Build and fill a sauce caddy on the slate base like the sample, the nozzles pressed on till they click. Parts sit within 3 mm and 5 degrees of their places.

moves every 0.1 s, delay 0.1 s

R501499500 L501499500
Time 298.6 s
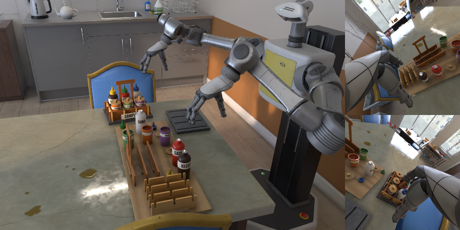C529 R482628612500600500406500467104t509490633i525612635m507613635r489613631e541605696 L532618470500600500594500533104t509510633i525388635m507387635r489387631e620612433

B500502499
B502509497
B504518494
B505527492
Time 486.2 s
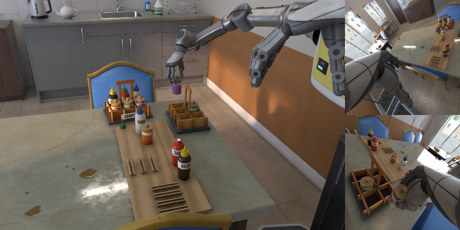C529 R512644624511599488426500433042t514521634i526580635m507580636r489546561e592561612 L552543360500600500594500465104t509510633i525388635m507387635r489387631e633548311

R518497526501519500500t501523495
R518498520501519500500t501523494
R517498514500520500500t501523494
R516498508500520501500t501523495
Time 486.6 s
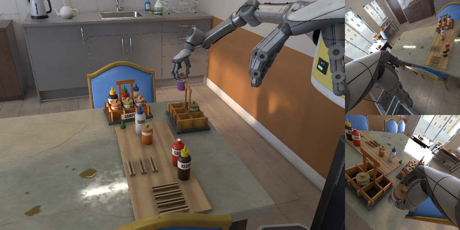C529 R520644634507599485409500459042t514521634i526580635m507580636r489546561e603555617 L552543360500600500594500465104t509510633i525388635m507387635r489387631e632548311

R515498502500519501500t501523495
R515498497501519500500t501523495
R514498491501519500500t501523495
R513497485500519500500t501523495
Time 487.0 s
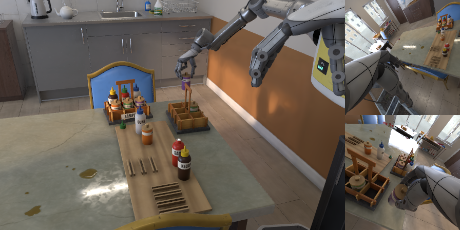C529 R525644632502599485401500486042t514521634i526580635m507580636r489546561e613545620 L552543360500600500594500465104t509510633i525388635m507387635r489387631e632548311

R511498480500519501500t501523494i499489498
R510498476500520501500t501523494
R509499470500519500500t501523495
R507500465500518499500t501523495
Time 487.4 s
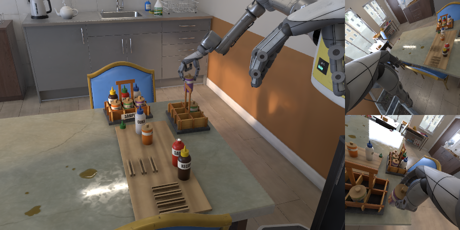C529 R528644621498599484401500515042t514521634i526580635m507580636r489546561e621539621 L552543360500600500594500465104t509510633i525388635m507387635r489387631e632548311

R505500465501517500500t501523495
R502501469501515500500t501523495
R501507476500511501500t501523495
R499515484500506501500t501523495
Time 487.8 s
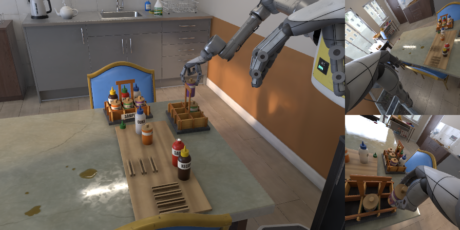C529 R528646610495599486405500532042t514521634i526580635m507580636r489546561e625544622 L552543360500600500594500465104t509510633i525388635m507387635r489387631e632548311

R501520492500503500500t501523494m499488496
R501517497t501523494
R501510499t501523495
R501503500t501523495
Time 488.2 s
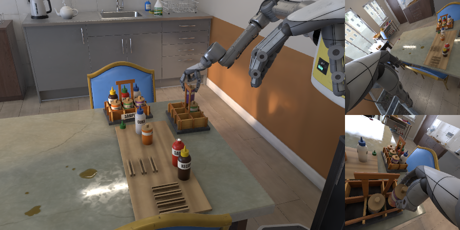C529 R528653608495599486406500535042t514522634i526580635m506580635r489546561e626553622 L552543360500600500594500465104t509510633i525388635m507387635r489387631e632548311

Rt501523495
R502499499t500523495
Rt500523495
Rt500523495
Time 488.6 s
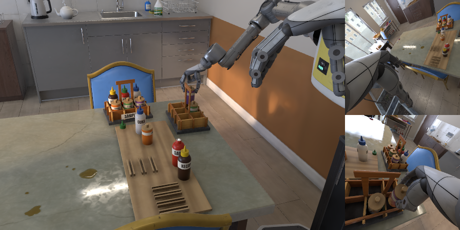C529 R528653608495599486406500535042t514521634i526579635m506580635r489546561e626554622 L552543360500600500594500465104t509510633i525388635m507387635r489387631e632548311

R500500500499500500500t500523495
R500505499t500523495
R501512499t500523495m500489497
R501518499t500523495
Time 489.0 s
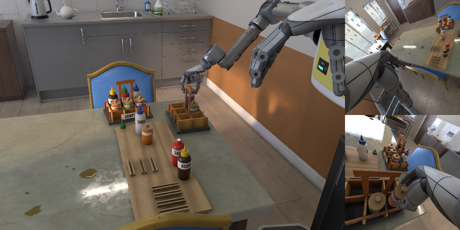C529 R528657608495599485406501535042t514521634i526579635m506580635r489546561e626556622 L552543360500600500594500465104t509510633i525388635m507387635r489387631e632548311

R501522500t500523495
R501521500500500501500t500523495
R501517500t500523495
R501512499t500523495
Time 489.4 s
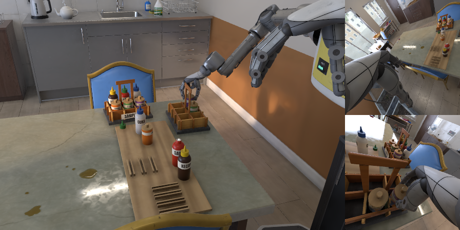C529 R528665608494599485406500535042t514521634i526579635m507580635r489546561e626566620 L552543360500600500594500465104t509510633i525388635m507387635r489387631e632548311

R501508499t500523495
R501505499t500523495
R501501500t500523495
Rt500523495
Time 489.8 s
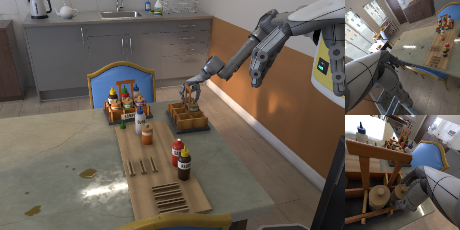C529 R528668608494599485406500535042t514521634i526579635m507580635r489546561e626569620 L552543360500600500594500465104t509510633i525388635m507387635r489387631e632548311

Rt500523495
Rt500523495
Rt500512498i499494499m500494499
R501499500t500501500i500499500m500499500
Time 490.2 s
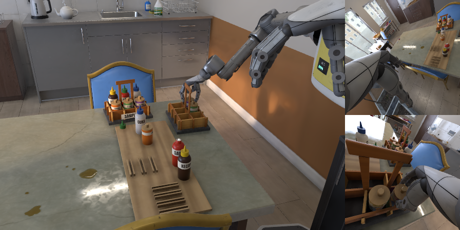C529 R528668608494599485406500535042t514521634i526579635m507580635r489546561e626569620 L552543360500600500594500465104t509510633i525388635m507387635r489387631e632548311

R501498500t500499500i500501500m500501500
R501497500
R501494500t500500499i500501500m500501500
R501489500i500501500m500501500
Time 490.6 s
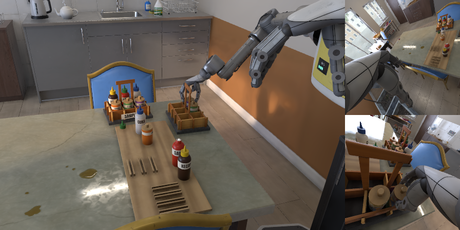C529 R528667608494599485406500535046t513519634i526581635m507581636r489546561e626568620 L552543360500600500594500465104t509510633i525388635m507387635r489387631e632548311

R501480499t499496500i500505500m500504500
R501470499r500498505
R501459500t500497501i499503500r500497507
R502449500t500500501i499500500r500498507
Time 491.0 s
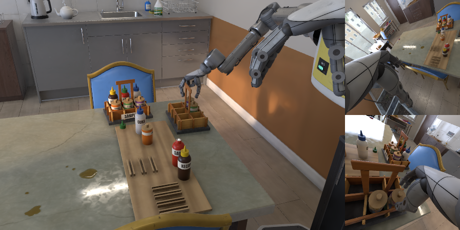C529 R528656608494599485406500535054t513515634i526586635m507585636r489544565e627557622 L552543360500600500594500465104t509510633i525388635m507387635r489387631e632548311

R501445499t500501500r500500506e494440499
R501448498
R497458493501498499500
R492471486502495499500r500500501
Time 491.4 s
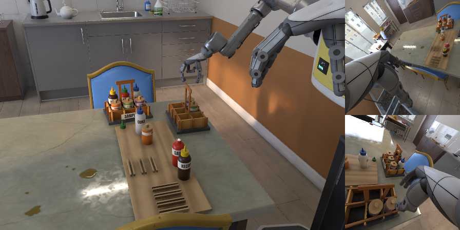C529 R527635606494599486406500534053t513516634i526585635m507585636r489544571e624534620 L552543360500600500594500465104t509510633i525388635m507387635r489387631e632548311

R485482476504492499500
R479492466507489498500
R474498457509486498500
R471499451510484498500
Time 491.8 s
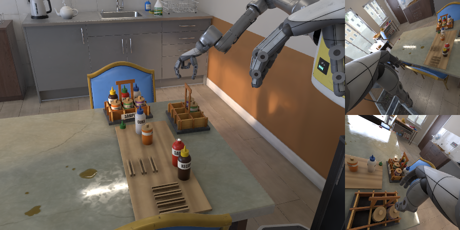C529 R518631594499600494402500520053t513516634i525585635m507585636r489544571e618540620 L552543360500600500594500465104t509510633i525388635m507387635r489387631e632548311

R470500450510484499500
R470503450510484500500
R471509451510484501500
R472515452510484501500
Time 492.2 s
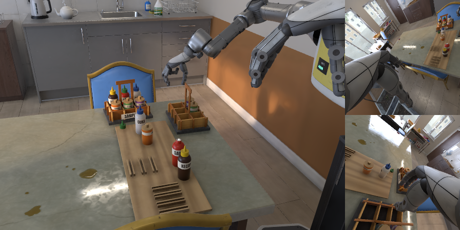C529 R503634572500599510400500494053t513516634i525585635m507585636r489544571e603558617 L552543360500600500594500465104t509510633i525388635m507387635r489387631e632548311

R472519453509485502500
R473522454509485503500
R474523455509485503500
R474524455508486503500e465530468
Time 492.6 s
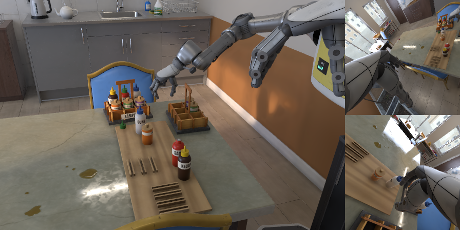C529 R490643554494597523404501472053t513516634i525585635m507585636r489544571e587575606 L552543360500600500594500465104t509510633i525388635m507387635r489387631e632548311

R474523456508486504500e467526467
R475522458508486505500
R480521464506488504500
R485519474504491503500
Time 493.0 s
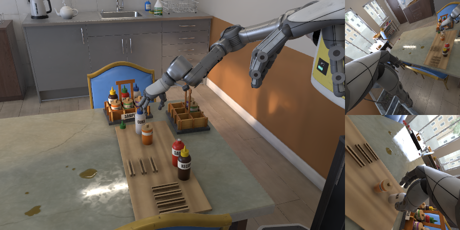C529 R479653538485594531411501455053t513516634i525585635m507585636r489544571e574585593 L552543359500600500594500465104t509510633i525388635m507387635r489387631e633548311

R491516484503494503500
R496514491501496502500
R499510496500498501500
R500505500
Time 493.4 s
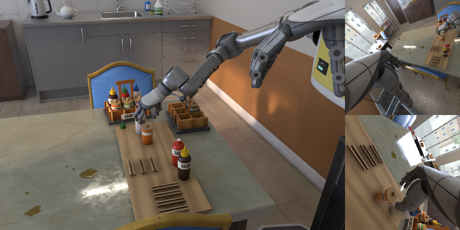C529 R477658534482593533413501451053t513516634i525585635m507585636r489544571e572589588 L552543360500600500594500465104t509510633i525388635m507387635r489387631e633548311

hold
hold
hold
R501509501t500501500m500499500
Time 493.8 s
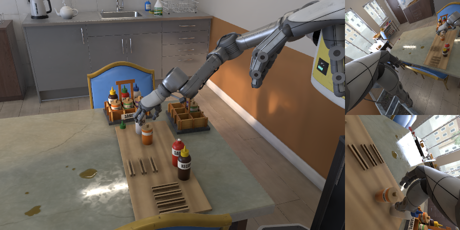C529 R477658534482593532413500451053t513516634i525585635m507585636r489544571e572590588 L552543360500600500594500465104t509510633i525388635m507387635r489387631e633548311

R501520501
R501524501
R500520501
R501514501500500501500
